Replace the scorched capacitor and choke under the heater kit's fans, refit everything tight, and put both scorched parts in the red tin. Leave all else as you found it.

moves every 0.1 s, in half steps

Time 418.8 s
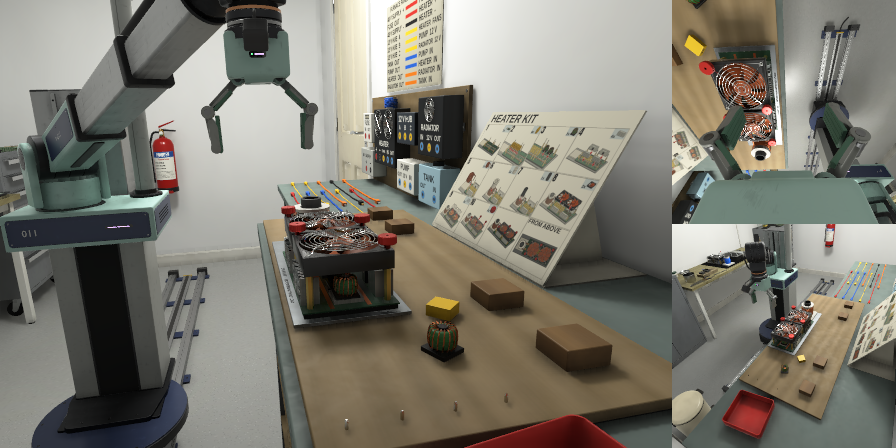C514 R478510395500600500402500482096e462460413

hold
R500496500
R500486500e500486500
R500472500e500472500
R500456500e500456500
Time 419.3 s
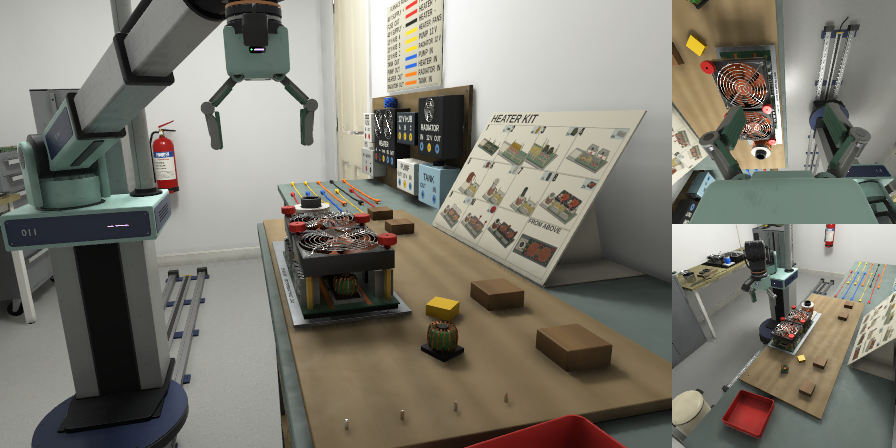C514 R478508395500600500402500482096e462458413

R500442500e500442500
R500434500e500434500
R500434500e500434500
R500436500e500436500
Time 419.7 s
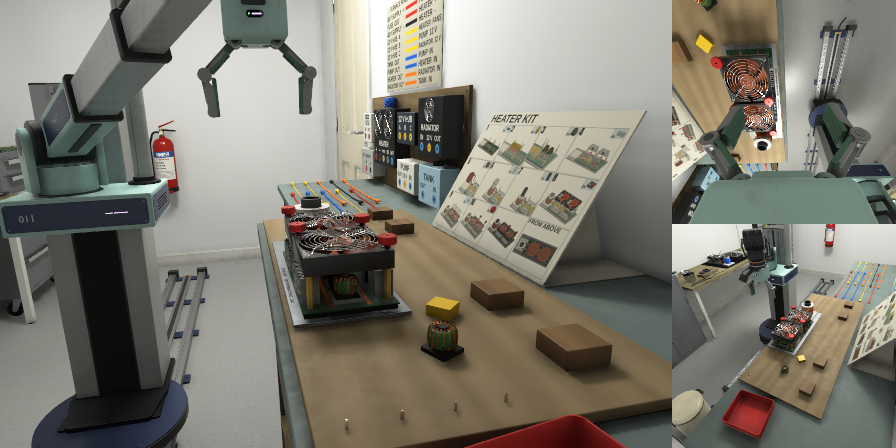C514 R478498395500600500402500482096e462448412

R500440500e500440500
R500442500e500442500
R500444500e500444500
R500444500e500444500
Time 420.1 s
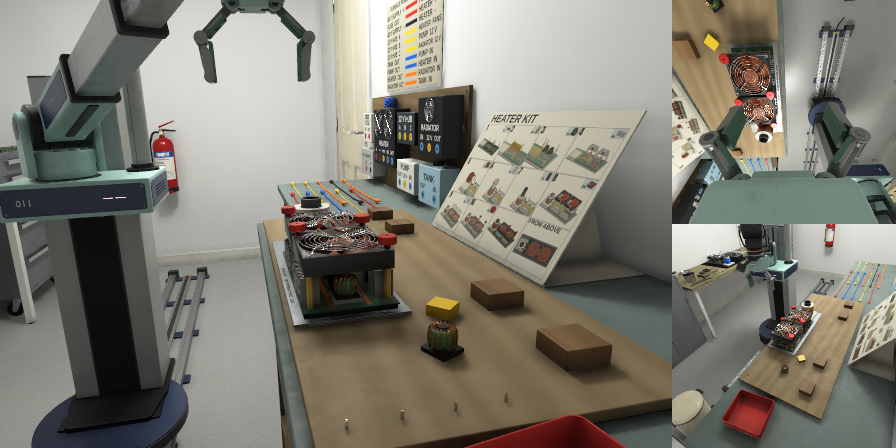C514 R478489395500600500402500482096e462439412

R500444500e500444500
R500444500e500444500
R500446500e500446500
R500448500e500448500
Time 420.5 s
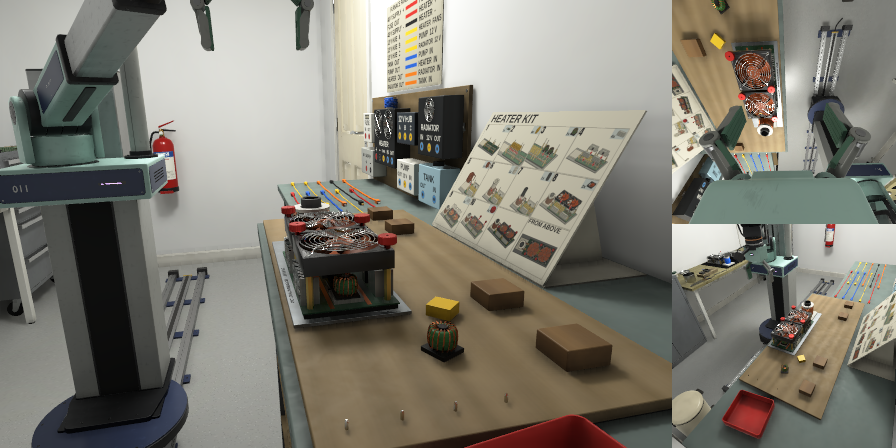C514 R478480395500600500402500482096e462430412

R500452500e500452500
R500462500e500460500
R500476500
R500488500
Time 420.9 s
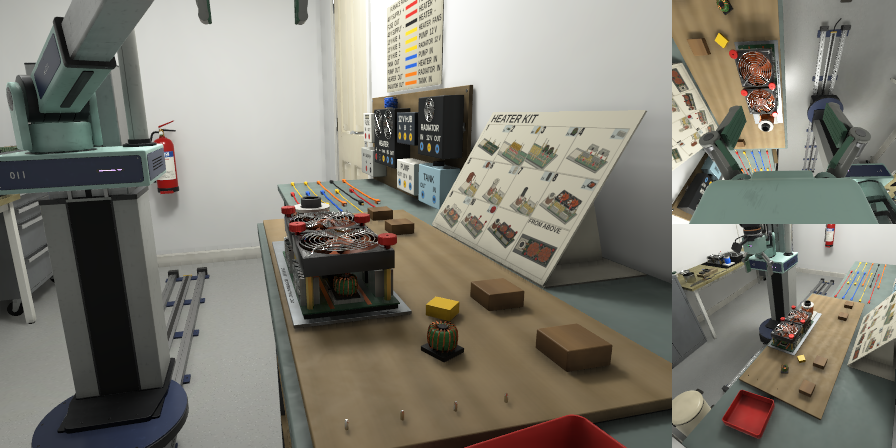C514 R478473395500600500402500482096e462423412

hold
hold
R495504516500504500500
R490514538500510500500
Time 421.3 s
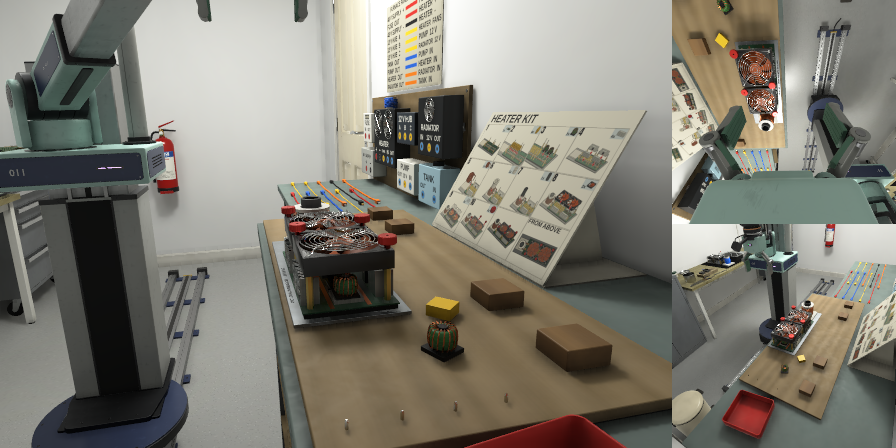C514 R478472396500600500402500482096e461423413

R483528575500520500500
R475542609500528500500
R468552637498534498500
R465558651498536498500
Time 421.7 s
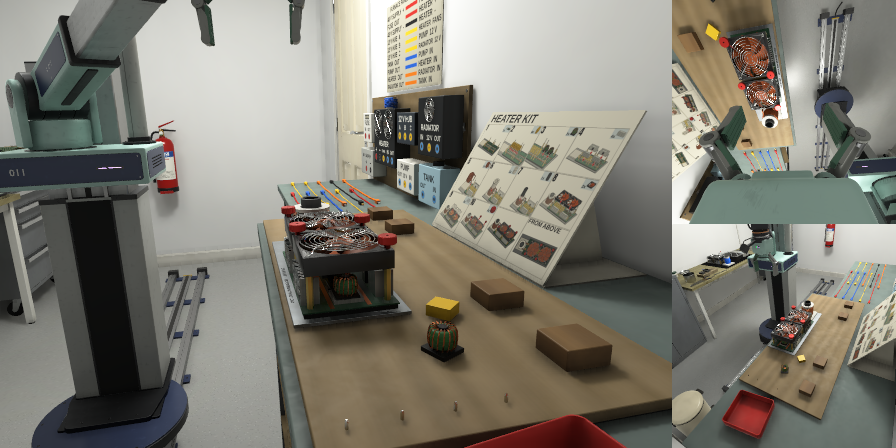C514 R475477408500600500400500493096e457428427

R463562657500538498500
R463562659500538500500
R461564660502538500500
R461562660502536500500
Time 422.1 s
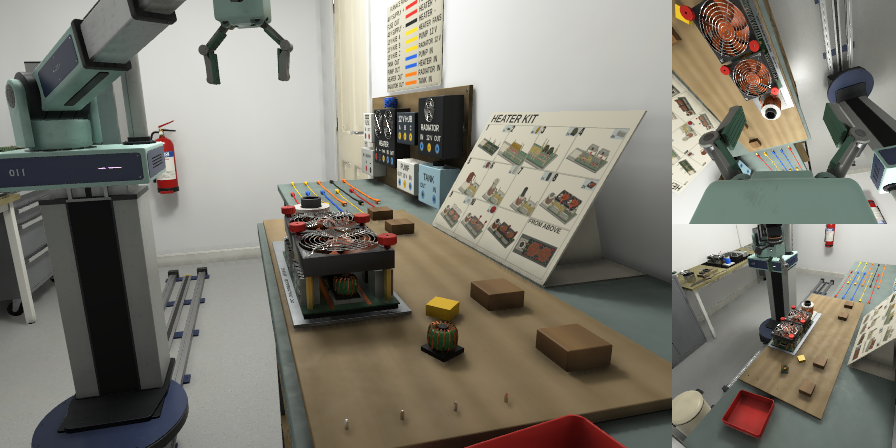C514 R468488436501600499401501516096e449438451

R461562660502536500500
R463562657502534500500
R465558647502532500500
R468552633502528500500
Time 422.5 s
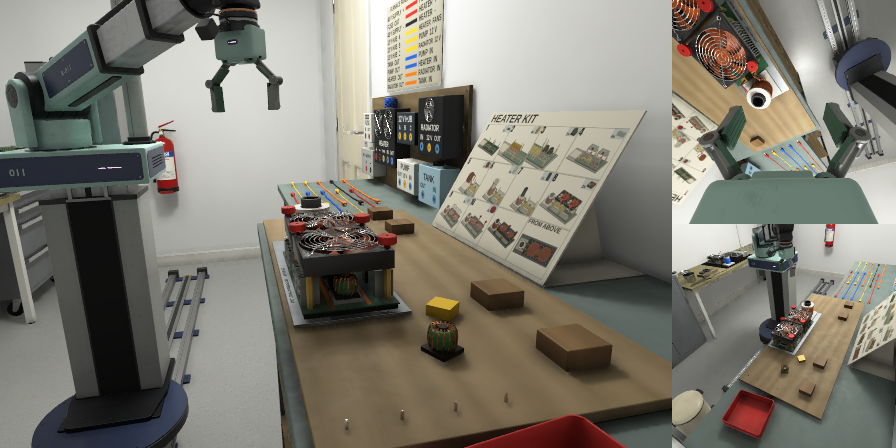C514 R463497458501600499406501533096e442447475

R473542607502522500500
R480530579502516500500
R488518550
R495510526
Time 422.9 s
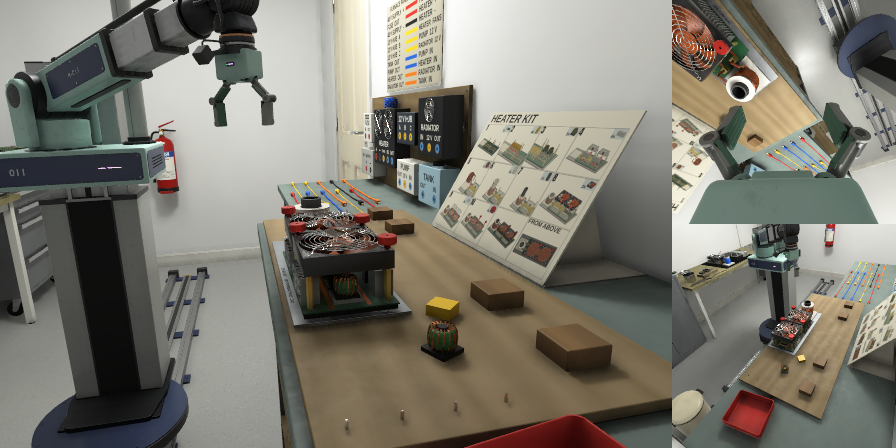C514 R458504475500600500410500545096e437453488

hold
hold
hold
hold
B500500506
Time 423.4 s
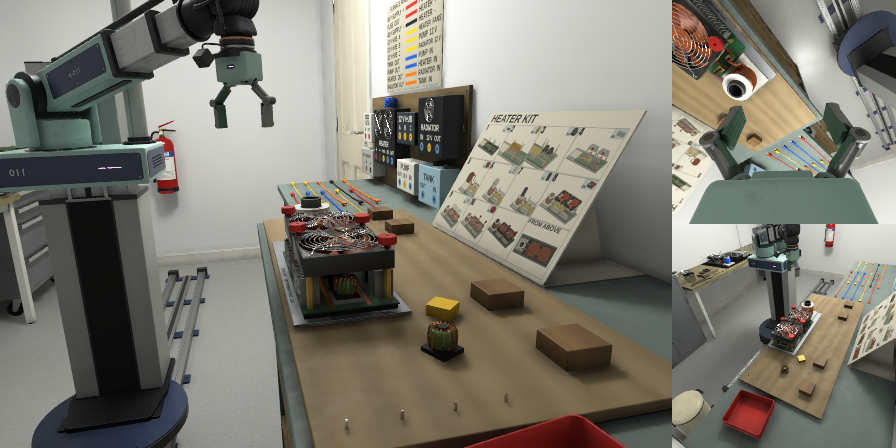C514 R458505477500600500411500545096e437453489

B500500517
B500500529
B500500540
B500500550
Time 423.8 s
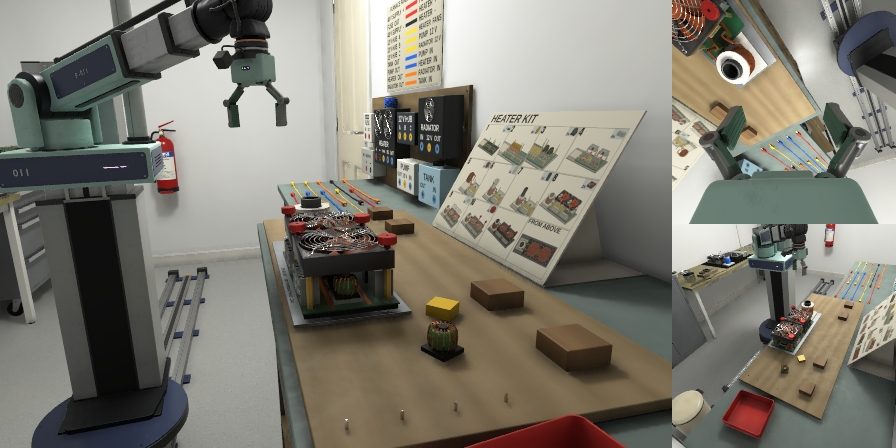C514 R465505488500600500407500538096e443453498

B500500558
B500500565
B500500571
B500500576
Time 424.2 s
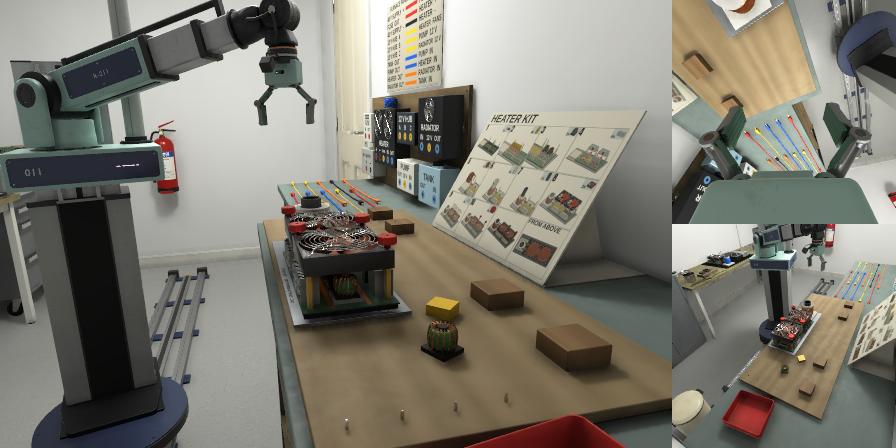C514 R477505516500600500402500519096e453453522

B500500577
B500500577
R500500500500500500500 B500500575
B500500571
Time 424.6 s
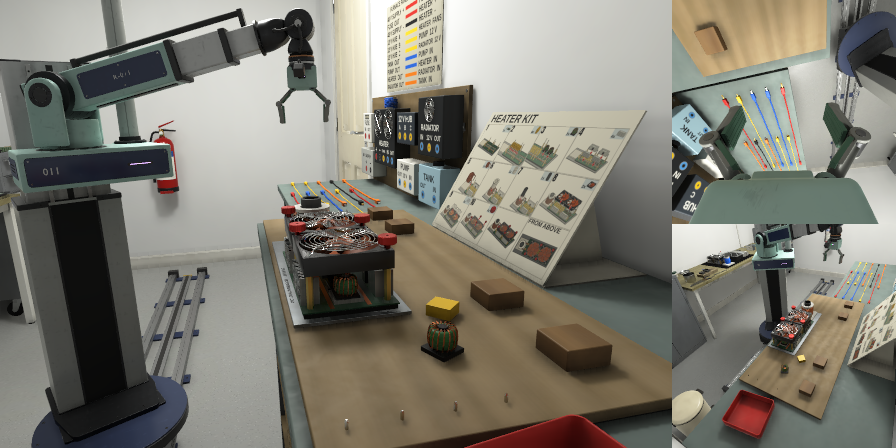C514 R484504553500600500400500496096e460453553

B500500565
B500500558
B500500550
B500500540
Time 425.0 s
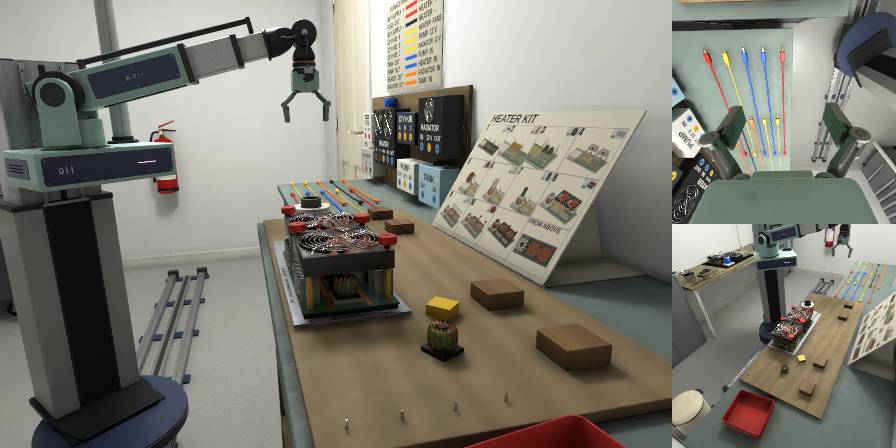C514 R484505579500600500402500480096e460453578

B500500529
B500500517
B501499506
B503497500
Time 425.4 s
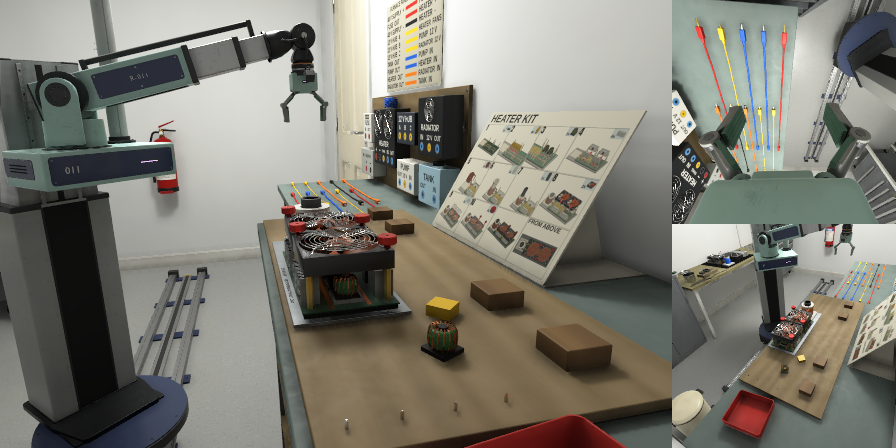C514 R482505591500600500404500472096e459453586

B508493499
B514488499
R500500498 B519482500
B523478500
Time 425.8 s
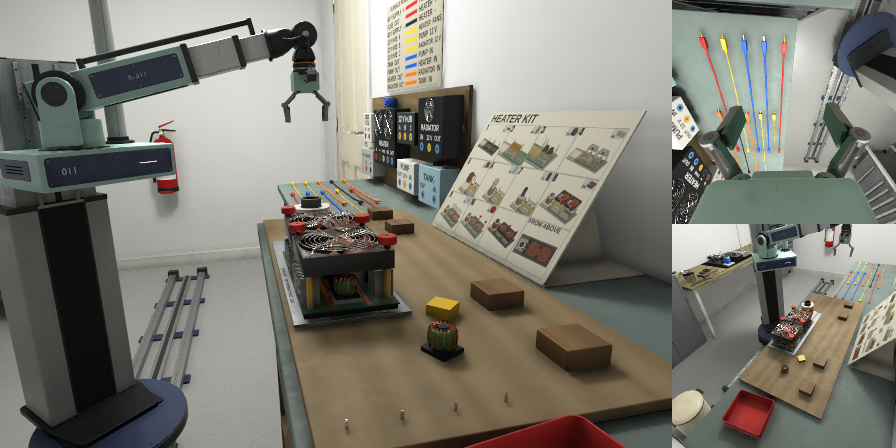C514 R484505584500600500404500472096e460453578

B528474500
B532470500
B537466500
B540463499
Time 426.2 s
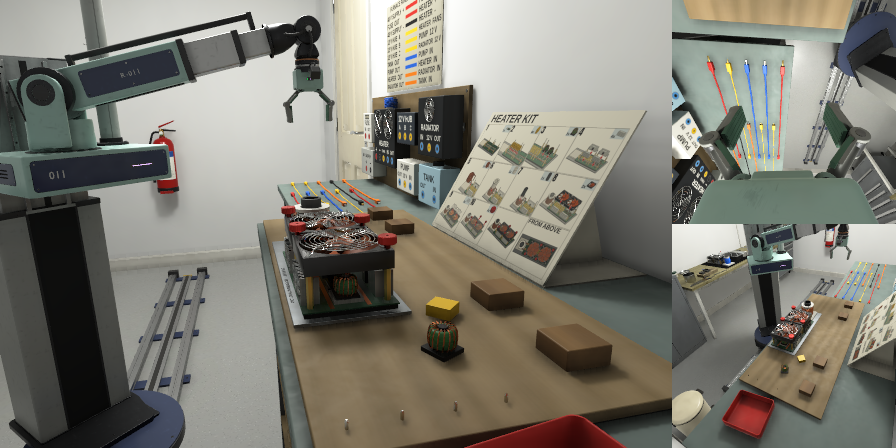C514 R486504568500600500404500472096e463453559

B543460499
B546458500
B548456500
B550454499
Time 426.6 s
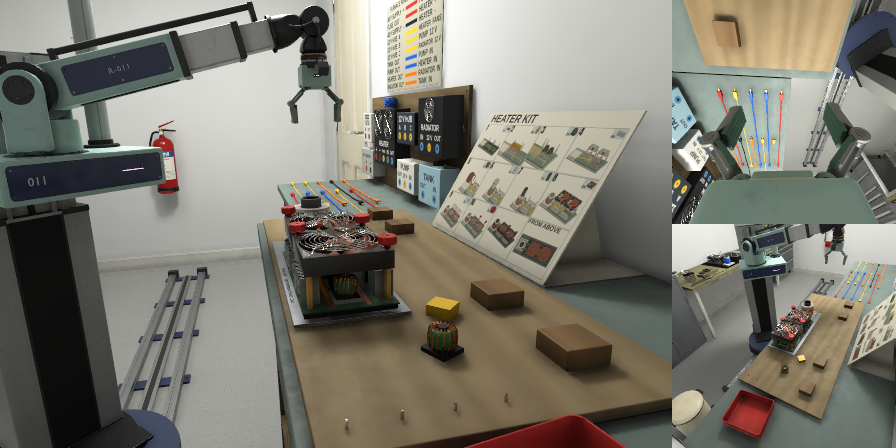C514 R491504542500600500404500472096e468453533

B552452499
B553451500
B553451500
B553452499
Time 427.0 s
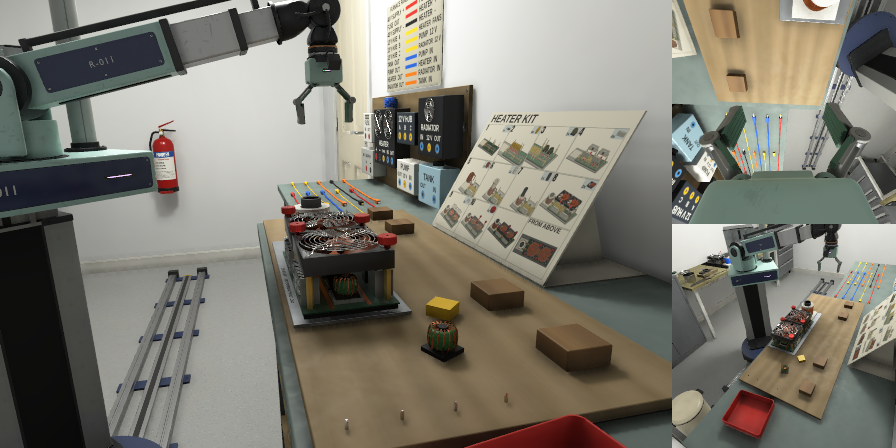C514 R498504507500600500404500473096e474453502

B552452499
B551453500
B550455500
B547456499
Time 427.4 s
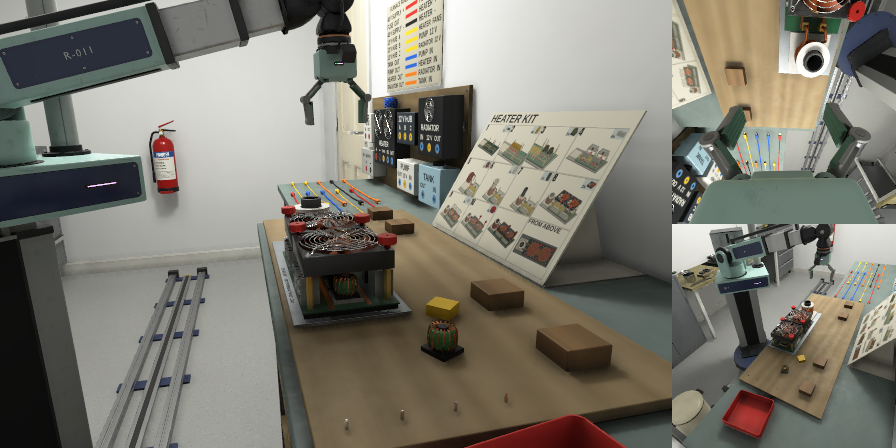C514 R504504477500600500404500473096e480453472

B544459499
B542462500
B538465500
B534469500
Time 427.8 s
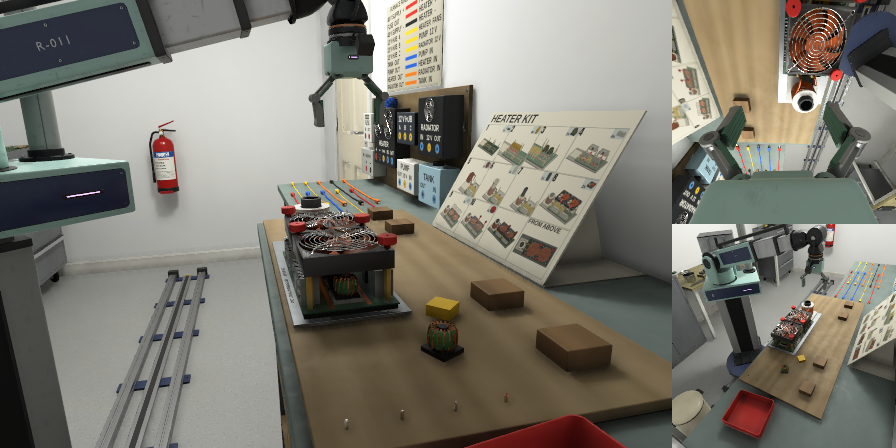C514 R508505455500600500404500473096e484453447

B530473500
B526476500
B521481499
B516486499
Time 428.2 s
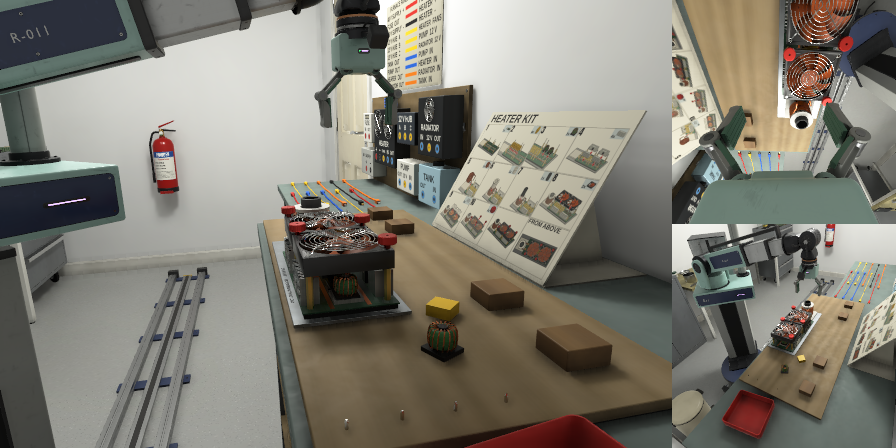C514 R511504436500600500404500473096e487453431

B511490500
B506494500
hold
hold
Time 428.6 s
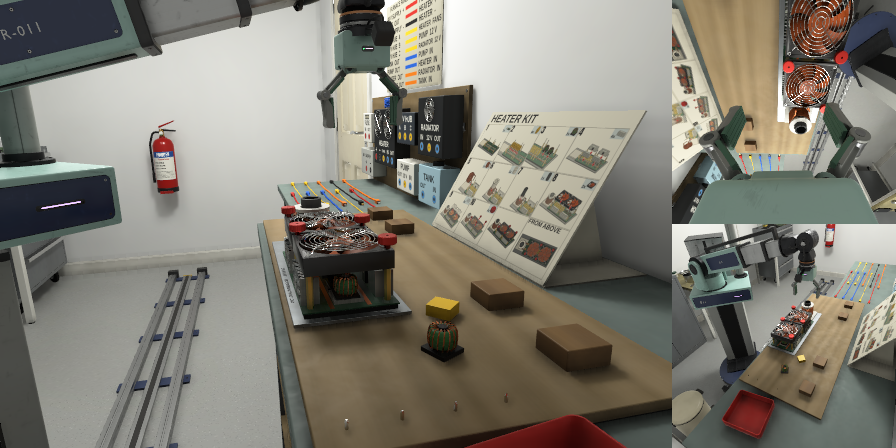C514 R512504432500600500404500473096e488453427

hold
hold
hold
hold
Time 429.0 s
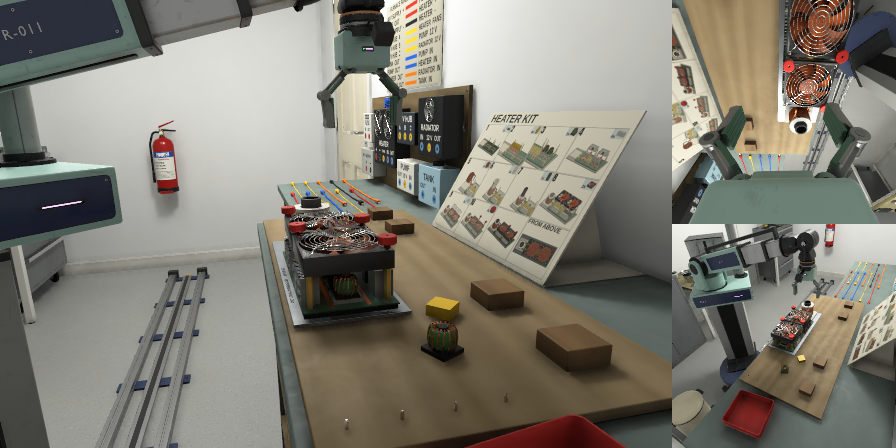C514 R512504432500600500404500473096e488453427

R500504498500518498500
R500512496500538498461
R496542490500572500500
R495576484500600504460
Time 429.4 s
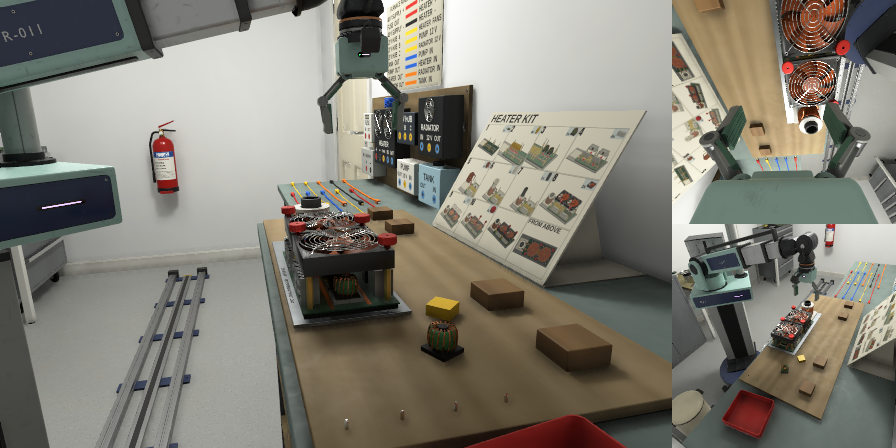C514 R512508431501600500400501497091e488455426

R491608480498622508500
R491622478496632508460
R491606480496632506482
R493578486496626500500
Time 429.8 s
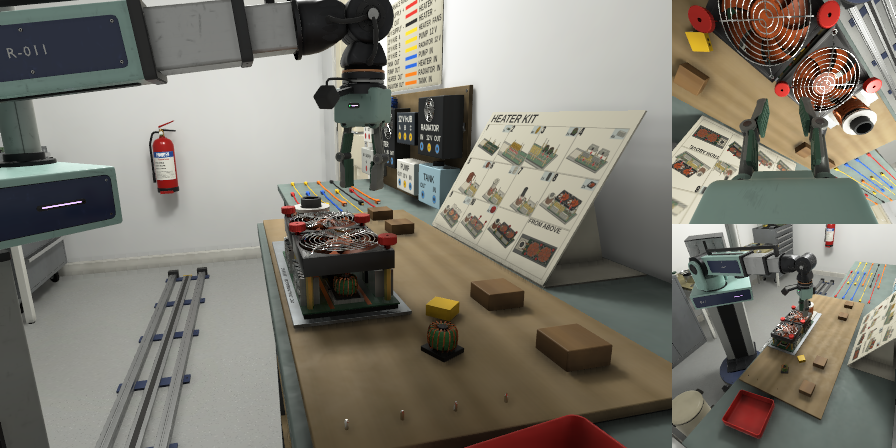C514 R510526428496600499422497563039e488470424

R496540492498606496500
R500512498498584492500
R502498500500554494500
R502494500
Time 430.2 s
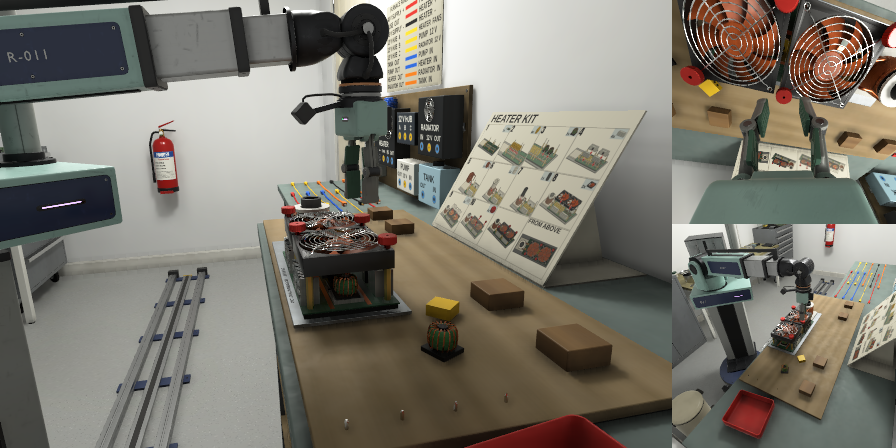C514 R510529427499600500457500590039e486474423

R500496500500512498500
hold
hold
hold
hold
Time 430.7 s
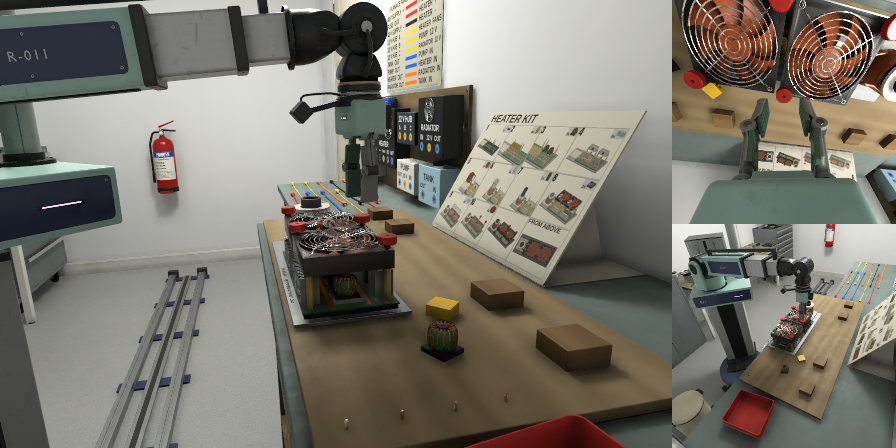C514 R510528427500600500460500592039e486473423

R500514500500500500497
R500528500500500500495
R500542500
R500546500
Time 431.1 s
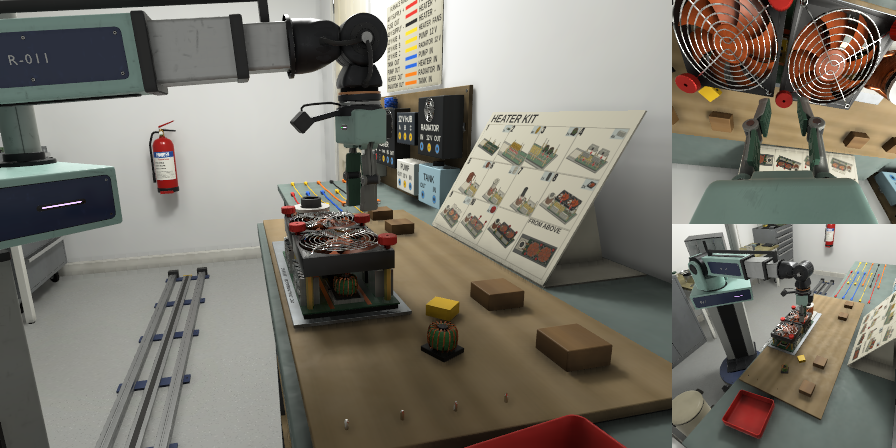C514 R510533427500600500460500592034e486476423

R500536500
R500522500
hold
hold
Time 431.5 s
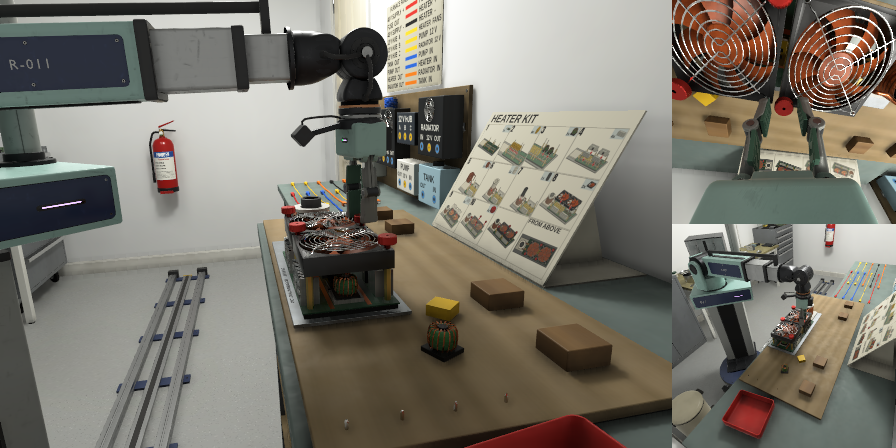C514 R510536427500600500460500592034e486480423

hold
R500500500500500500479
hold
hold
hold
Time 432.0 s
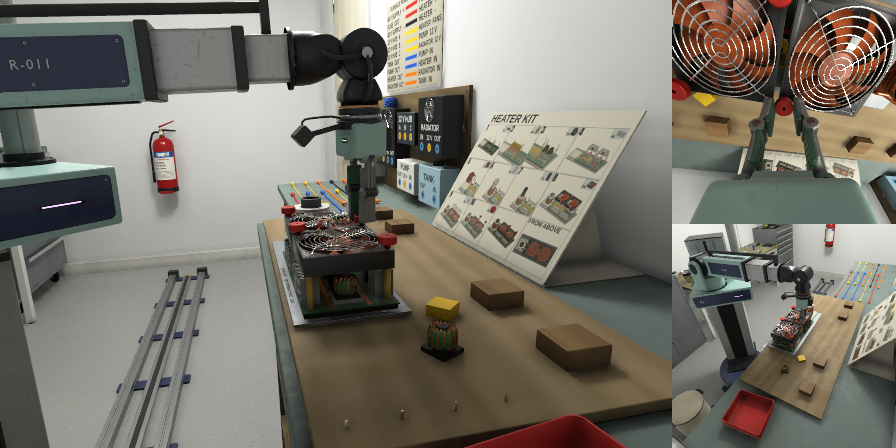C514 R510536427500600500460500592023e486480423

hold
hold
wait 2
R500500500500450500500
R500500500500400500500
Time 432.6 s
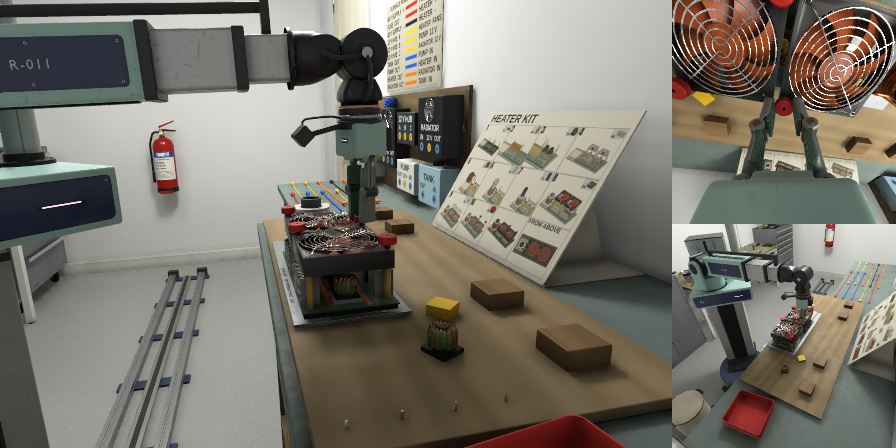C514 R510536427500600500459500591023e486480423

R500500500500360500500
R500500500500346500500
R500500500500340500500
R500500500500338500500
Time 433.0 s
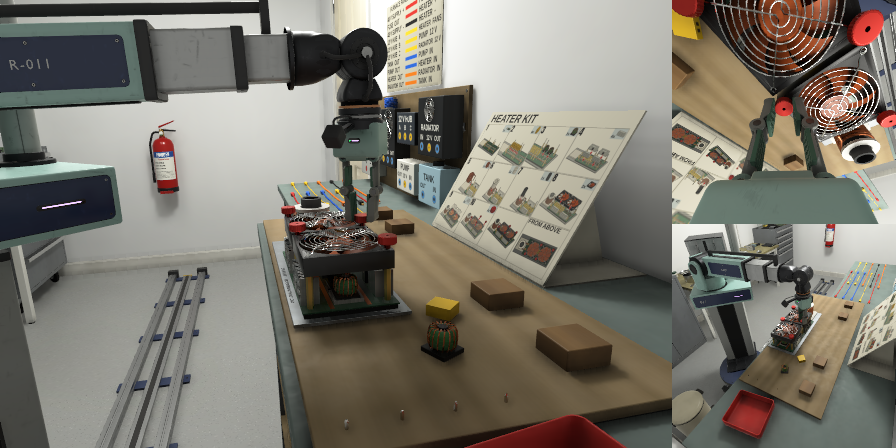C514 R510536427500600500405500531022e486480423

R500500500500338500500
R500500502500338500500
R500500502500336500500
R500500502500336500500
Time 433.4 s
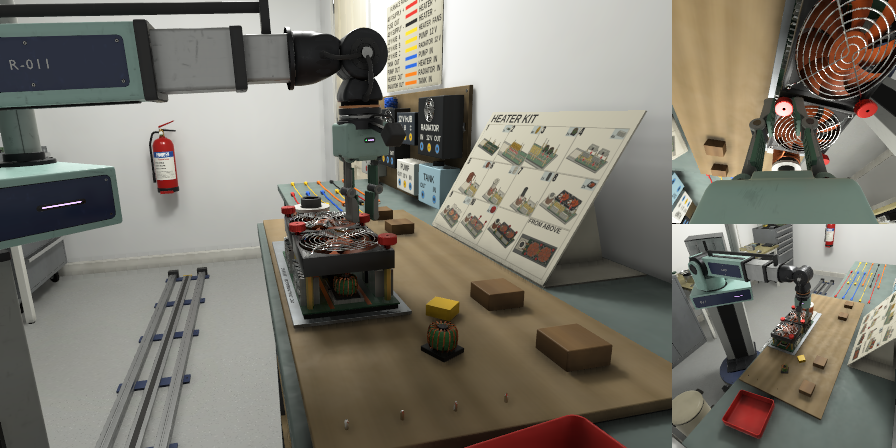C514 R510536427500600500416500445022e486480423

R500500500500336500500
R498500500500338500500
R498500500500338500500
R498500500500338500500
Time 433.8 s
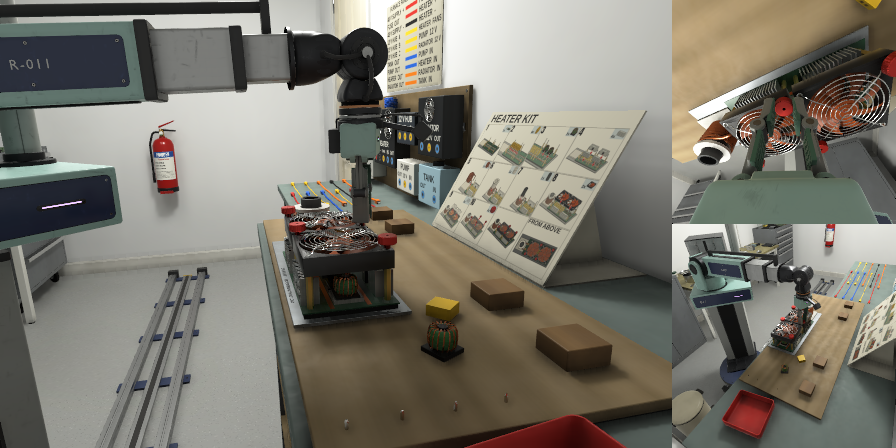C514 R510536427500600500491500400022e486480423

R498500500500336500500
R498500500500336500500
R498500500500336500500
R498500500500336500500
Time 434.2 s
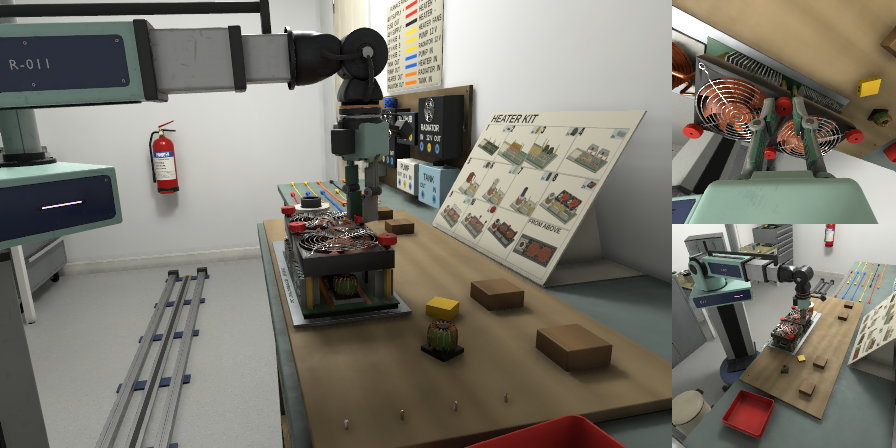C514 R510536428500600500572500431022e486480423

R498500500500338500500
R498500500500338500500
R500500500500338500500
R500500498500336500500
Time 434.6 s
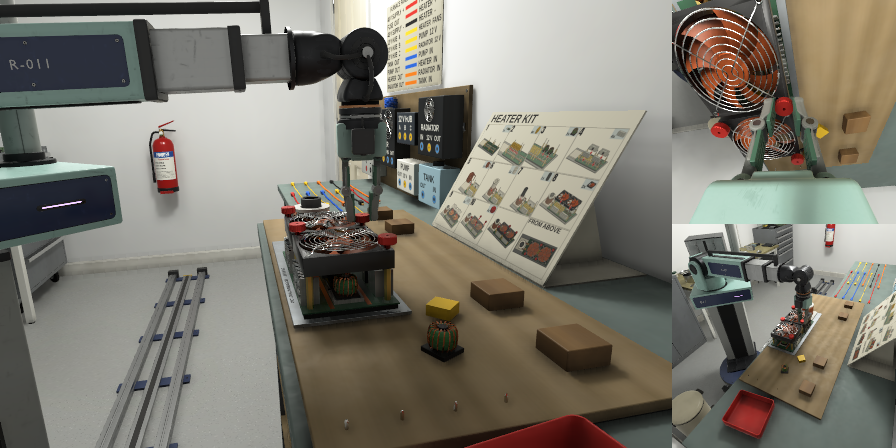C514 R510536428500600500599500513022e486480423

R500500498500336500500
R500500498500336500500
R500500500500336500500
R500500500500346498500
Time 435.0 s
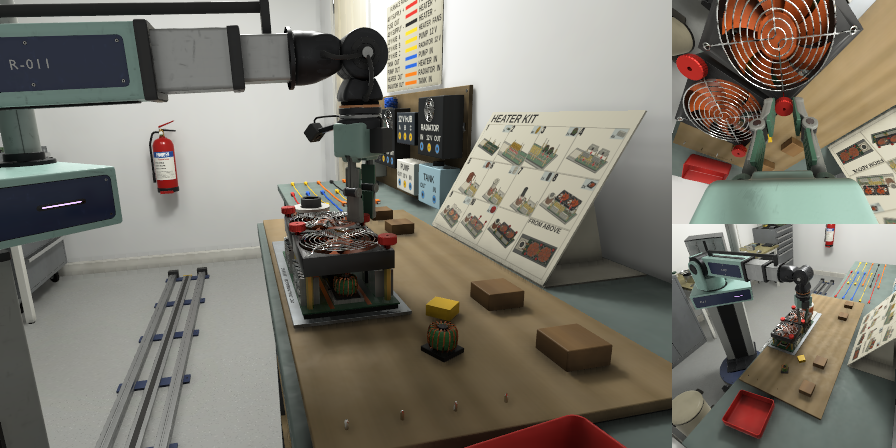C514 R510536428500600500551500586022e486480423

R500500500500388498500
R500500500500434498500
R500500500500472500500
hold
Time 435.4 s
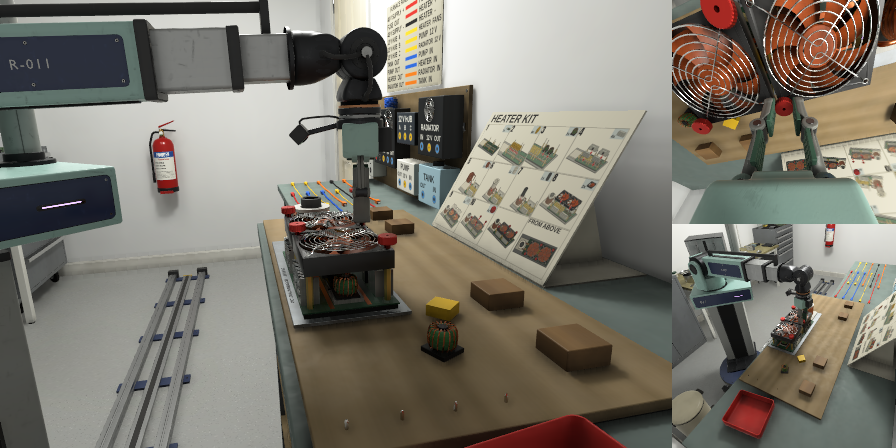C514 R510536427500600500505500600022e486480423

hold
hold
R500500500500550500510
R500500500500600500509
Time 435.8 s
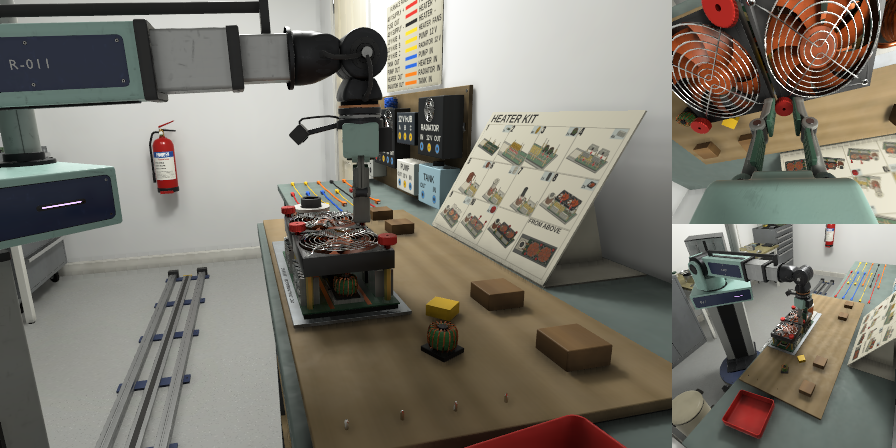C514 R510536428500600500509500600022e486480423

R500500500500640500500
R500500500500654500500
R500500500500660500500
R500500500500662500500
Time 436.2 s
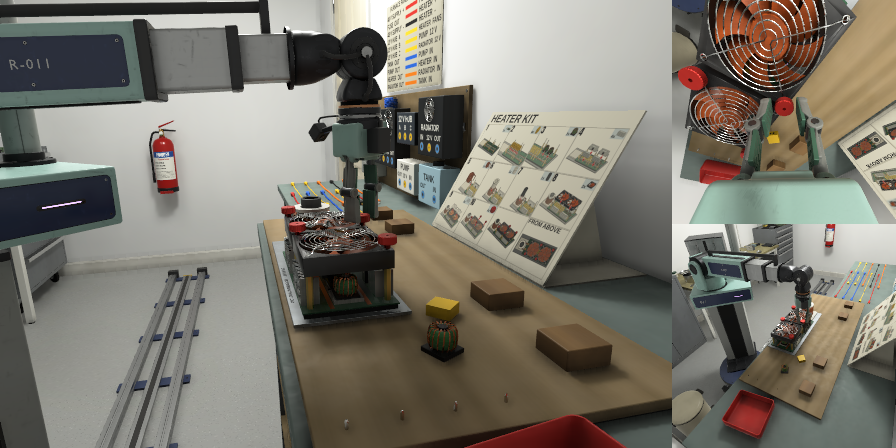C514 R510536428500600500577500563031e486480423

R500500500500662500500
R500500500500662500500
R500500500500662500500
R500500500500664500500
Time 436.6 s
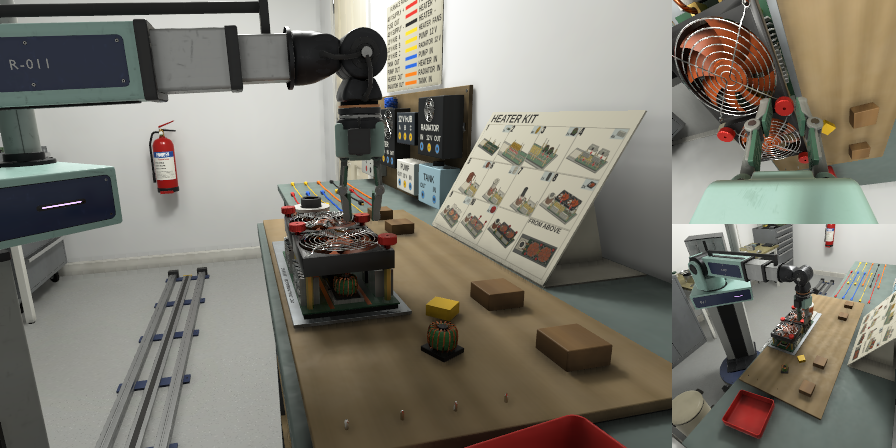C514 R510536427500600500598500479031e486480423

R500500500500664500500
R500500500500664500500
R500500500500662500500
R500500500500662500500
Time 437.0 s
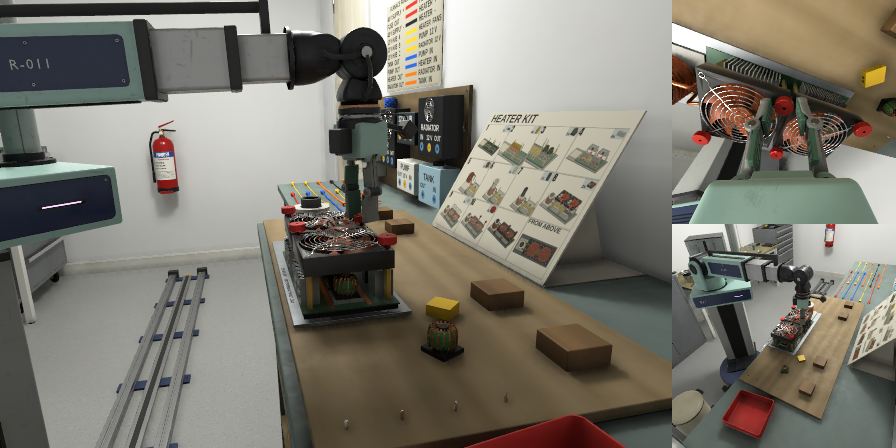C514 R510536427500600500545500411031e486480423

R500500500500662500500
R500500500500664500500
R500500500500664500500
R500500500500664500500
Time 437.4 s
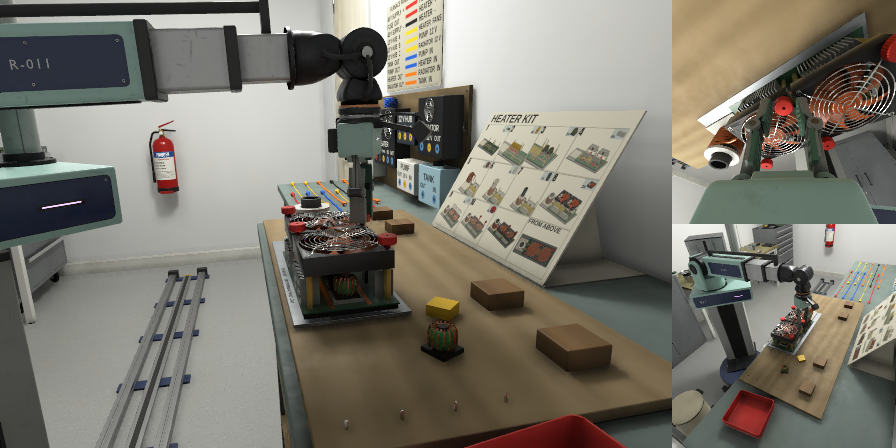C514 R510536427500600500458500409031e486480423

R500500500500662500500
R500500500500662500500
R500500500500662498500
R500500500500664498500
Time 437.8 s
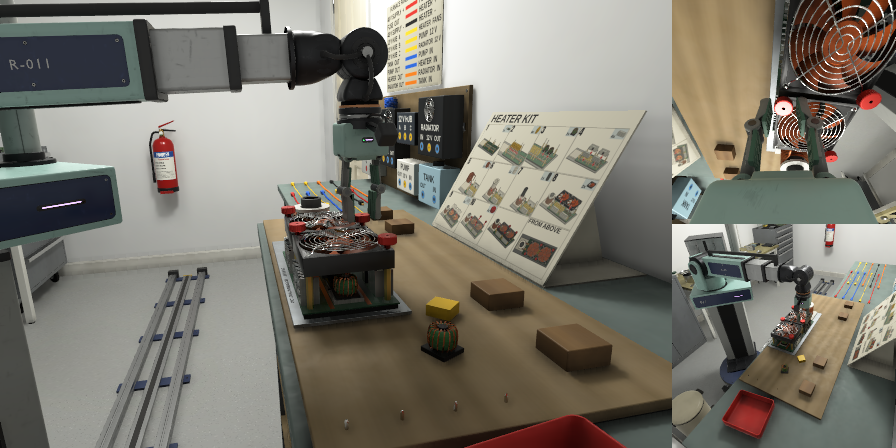C514 R510536427500600500406500465031e486480423

R500500500500664498500
R500500500500664500500
R500500500502662500500
R500500500500646500487
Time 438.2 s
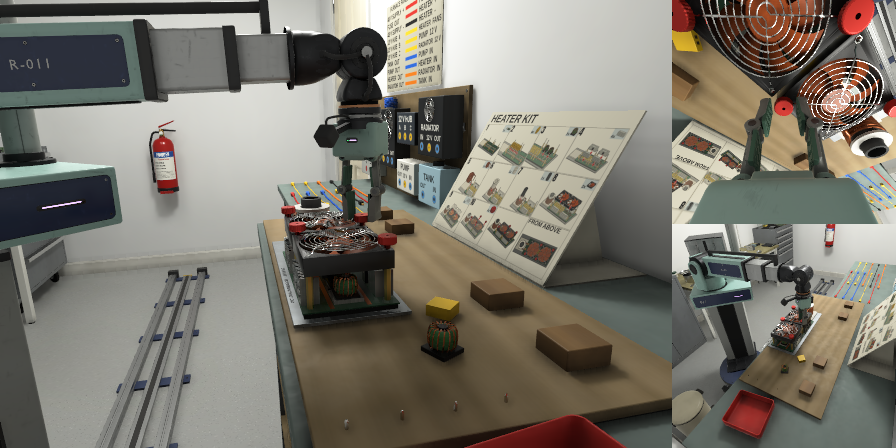C514 R510536427500600500415500552031e486480423

R500500500500564500500
R500500500500468500500
R500500500500392500500
R500500500500356500500
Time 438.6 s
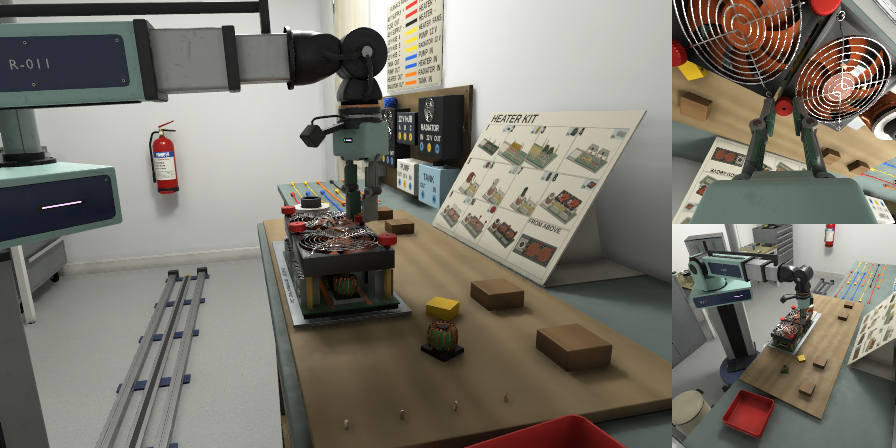C514 R510536427500600500426500567022e486480423

R500500500500342500495
R500500500500338500500
R500500500500338500500
R500500500500338500500
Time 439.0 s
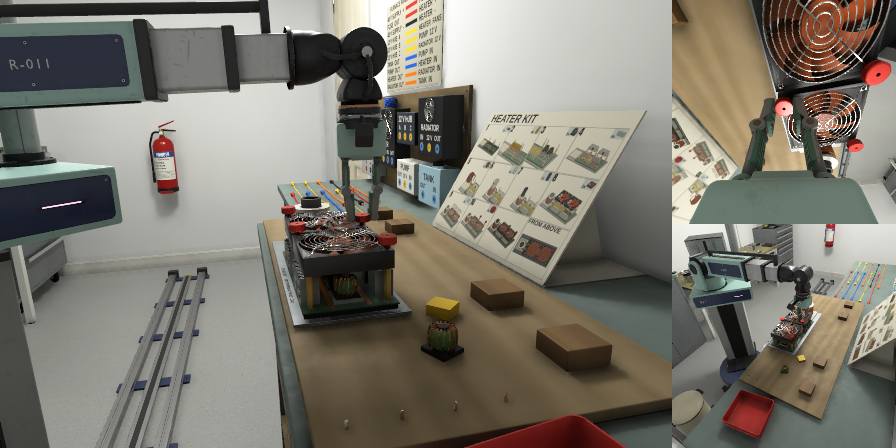C514 R510536427500600500401500486022e486480423

R500500500500338500500
R500500500500336500500
R500500500500336500500
R500500500500336500500
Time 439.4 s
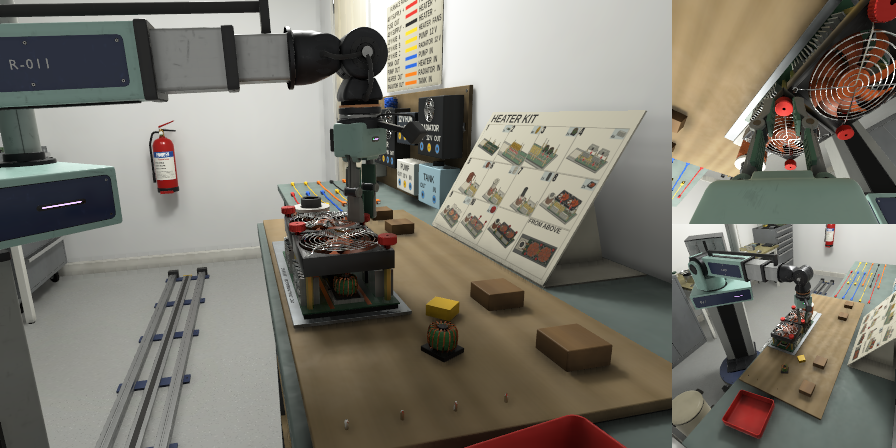C514 R510536427500600500449500414022e486480423

R498500500500338500500
R498500500500338500500
R498500500500336500500
R498500500500336500500
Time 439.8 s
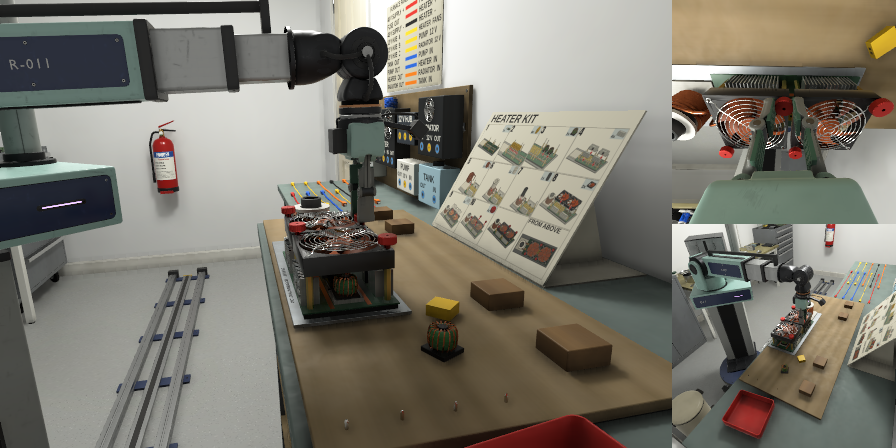C514 R510536428500600500524500403022e486480423

R498500500500336500500
R498500500500338500500
R498500500500338500500
R500500500500336500500
